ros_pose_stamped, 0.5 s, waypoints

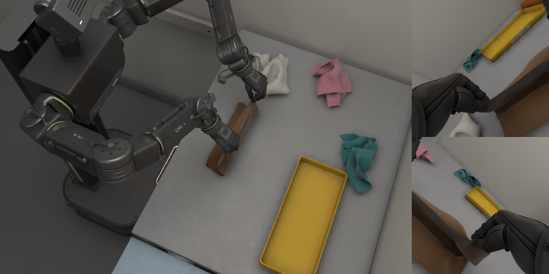R 546 14 969, 1 0 -100, 100 -2 1, 0, tips 12 32 105, 21 40 105, 6 41 106, -8 36 47, -18 35 43. L 550 214 967, 0 0 -100, -100 2 0, 0, tips 12 -32 106, 21 -41 105, 6 -44 106, -9 -36 47, -18 -35 43. Base. Camera 739 -562 2172, -20 42 -88, 91 41 -1
right_pose: {position: {x: 0.5455, y: 0.0140, z: 0.9693}, orientation: {x: 0.714, y: 0.700, z: 0.001, w: 0.003}}
right_gripper: {position: 0.0000}
right_thumb: {thumb_x: 0.0122, thumb_y: 0.0318, thumb_z: 0.1052}
right_index: {index_x: 0.0210, index_y: 0.0397, index_z: 0.1048}
right_middle: {middle_x: 0.0057, middle_y: 0.0409, middle_z: 0.1061}
right_ring: {ring_x: -0.0085, ring_y: 0.0358, ring_z: 0.0472}
right_little: {little_x: -0.0181, little_y: 0.0348, little_z: 0.0428}
left_pose: {position: {x: 0.5503, y: 0.2137, z: 0.9669}, orientation: {x: -0.700, y: 0.714, z: -0.001, w: 0.001}}
left_gripper: {position: 0.0000}
left_thumb: {thumb_x: 0.0118, thumb_y: -0.0318, thumb_z: 0.1060}
left_index: {index_x: 0.0211, index_y: -0.0410, index_z: 0.1052}
left_middle: {middle_x: 0.0059, middle_y: -0.0437, middle_z: 0.1061}
left_ring: {ring_x: -0.0088, ring_y: -0.0357, ring_z: 0.0468}
left_little: {little_x: -0.0184, little_y: -0.0352, little_z: 0.0425}
base: {forward: 0.0000, left: 0.0000, turn_left: 0.000}

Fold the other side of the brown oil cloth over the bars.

right_pose: {position: {x: 0.4963, y: 0.0136, z: 0.9743}, orientation: {x: 0.714, y: 0.701, z: -0.001, w: 0.002}}
right_thumb: {thumb_x: 0.0166, thumb_y: 0.0645, thumb_z: 0.0884}
right_index: {index_x: 0.0142, index_y: 0.0261, index_z: 0.0976}
right_middle: {middle_x: 0.0029, middle_y: 0.0250, middle_z: 0.0962}
right_ring: {ring_x: -0.0089, ring_y: 0.0350, ring_z: 0.0479}
right_little: {little_x: -0.0178, little_y: 0.0348, little_z: 0.0427}
left_pose: {position: {x: 0.4990, y: 0.2178, z: 0.9669}, orientation: {x: -0.700, y: 0.715, z: 0.001, w: 0.000}}
left_thumb: {thumb_x: 0.0166, thumb_y: -0.0670, thumb_z: 0.0881}
left_index: {index_x: 0.0143, index_y: -0.0260, index_z: 0.0977}
left_middle: {middle_x: 0.0033, middle_y: -0.0277, middle_z: 0.0962}
left_ring: {ring_x: -0.0085, ring_y: -0.0355, ring_z: 0.0470}
left_little: {little_x: -0.0179, little_y: -0.0348, little_z: 0.0428}
base: {forward: -0.0001, left: 0.0000, turn_left: 0.000}
